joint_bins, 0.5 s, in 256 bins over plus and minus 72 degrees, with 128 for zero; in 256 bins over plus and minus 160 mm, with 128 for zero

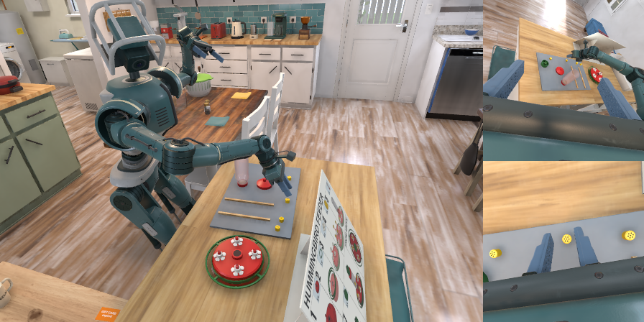R joints 90 41 -103 87 -116 61 63, 615 -228 67, 49 -5 -87, -11 -99 0, 32. L joints 26 77 43 137 -64 80 43, 293 244 439, 71 -59 -38, -49 -80 34, 110. Torso joints 405. Base. Camera 542 -1076 718, -9 84 -53, 100 8 -4

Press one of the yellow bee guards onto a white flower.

127 127 128 127 128 128 128 74 128 128 128 128 128 128 128 255 128 128 128 128
